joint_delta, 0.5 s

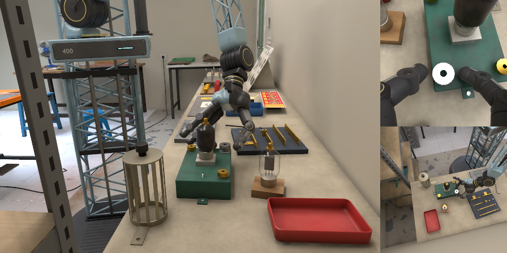R joints -71 57 -14 109 112 -31 62, 528 436 76, 59 -28 -76, -42 -91 1, 45, tips 0 -35 176, 30 117 163, 0 33 178, -30 116 165. Torso joints 661. Base. Camera 1281 264 380, -95 9 -31, 11 99 -5

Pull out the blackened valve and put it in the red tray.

R403468398603286557655523t500488500i500506494m500512500r500509492 T499 B500500500
